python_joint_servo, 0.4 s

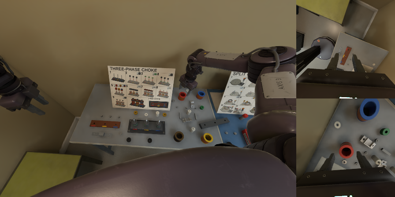R joints 90 46 -122 65 -60 12 2, 551 -393 85, 0 0 -100, -93 -36 0, 66. L joints 136 61 -133 105 -84 19 36, 457 355 314, 0 0 -100, 100 -1 0, 41. Torso joints 872. Base. Camera 128 -17 712, 55 -14 -82, -24 -97 0
right.servo_j([1.568, 0.803, -2.121, 1.142, -1.055, 0.216, 0.027])
right.gripper.move(0.066)
left.servo_j([2.371, 1.071, -2.313, 1.825, -1.465, 0.337, 0.621])
left.gripper.move(0.041)
torso.move(0.872)
base.move(0.000, 0.000, 0.000)

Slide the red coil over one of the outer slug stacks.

right.servo_j([1.550, 0.797, -2.120, 1.136, -1.037, 0.209, 0.034])
left.servo_j([2.369, 1.068, -2.313, 1.822, -1.464, 0.338, 0.621])
